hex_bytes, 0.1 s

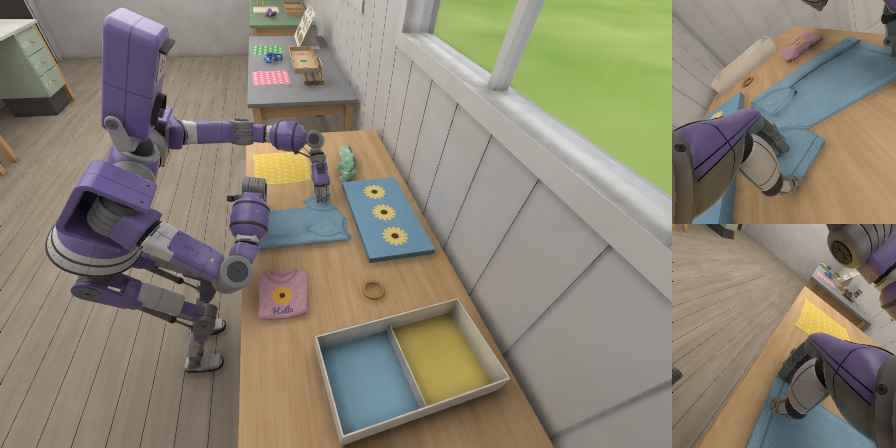R -271 823 895, 0 100 0, -19 0 98, 30, tips 15 24 124, 21 69 125, 4 69 125, -13 70 122. L -44 822 1003, 0 100 0, -27 0 96, 36, tips 15 -21 124, 21 -72 125, 4 -73 125, -13 -73 122. Base. Camera 841, 3 70 71, 100 -4 0

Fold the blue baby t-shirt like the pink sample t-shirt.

801800812800800800B0E8008008008008008008008008008008008007FF7FD8098008008009E9800800800800800800800800800800800800800800800
